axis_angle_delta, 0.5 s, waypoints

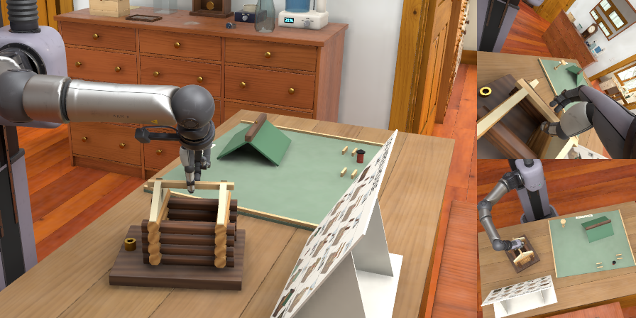R 501 -295 171, -1 0 -100, -11 99 0, 28, tips 12 18 105, 20 60 105, 5 59 105, -8 35 53. Base. Camera 735 -1302 643, -14 91 -38, 99 15 2

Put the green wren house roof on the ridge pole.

position: 0.7 5.0 3.1; rotation: 0.00 0.00 -1.00 16.3; gripper: 2.8; thumb: 0.0 0.0 0.0; index: 0.0 0.0 0.0; middle: 0.0 0.0 0.0; ring: 0.0 -0.1 0.3
base: 0.0 0.0 0.0
